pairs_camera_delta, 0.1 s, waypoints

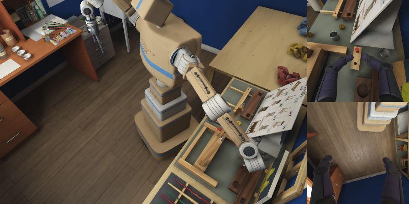R -341 -359 1285, 7 61 79, 51 66 -56, 126, tips 0 -74 146, 0 74 147. L 493 238 1050, 35 -4 94, 89 32 -32, 21, tips 0 19 146, 0 -19 147. Base. Camera 1100, -6 -61 -79

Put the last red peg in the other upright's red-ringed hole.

R: position x=+0 y=+0 z=+0 rotation rx=-0.1 ry=+0.0 rz=+0.0 | L: position x=+2 y=+1 z=+9 rotation rx=-0.3 ry=-0.1 rz=+0.5 grip=+1 index index_x=+0 index_y=+0 index_z=+0 | base forward=+0 left=+0 turn_left=+0.0
